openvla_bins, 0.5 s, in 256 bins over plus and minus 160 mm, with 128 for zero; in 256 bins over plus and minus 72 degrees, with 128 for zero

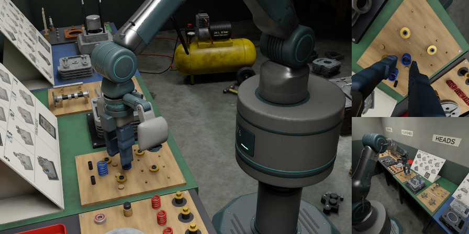R -121 98 1005, 4 86 51, 69 34 -63, 32. Base. Camera 635, -4 -86 -51

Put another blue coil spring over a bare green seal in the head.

128 138 135 128 128 128 92 128 128 128
